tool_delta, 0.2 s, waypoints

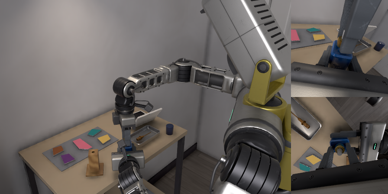R -69 539 765, 0 100 0, 28 0 -96, 34. L -71 585 778, -13 17 98, 99 0 14, 40. Base. Camera 627, 0 43 90, 100 0 0

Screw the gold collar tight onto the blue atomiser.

R500500500500500500466 L500500500500500500490
